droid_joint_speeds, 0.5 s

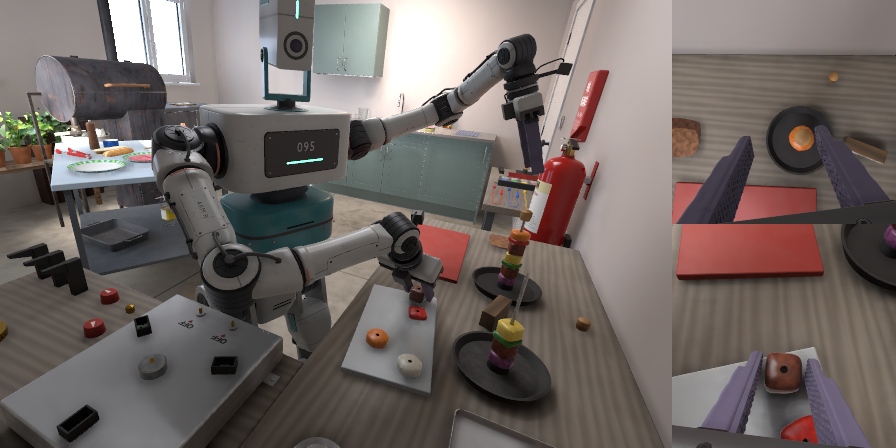R joints 63 8 -76 90 -101 64 -26, 387 174 35, -11 60 -79, 98 18 0, 44. L joints 132 66 -99 96 90 -107 -121, 472 437 334, 32 20 -93, 54 -84 0, 65. Torso joints 371. Base. Camera 762 -461 490, -68 63 -39, 66 75 6

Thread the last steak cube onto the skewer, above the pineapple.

[0.00, 0.00, 0.00, 0.00, 0.00, 0.00, 0.00, 0.70, 0.00, 0.00, 0.00, 0.00, 0.00, 0.00, 0.00, 0.50, 0.000, 0.000, 0.000, 0.000]
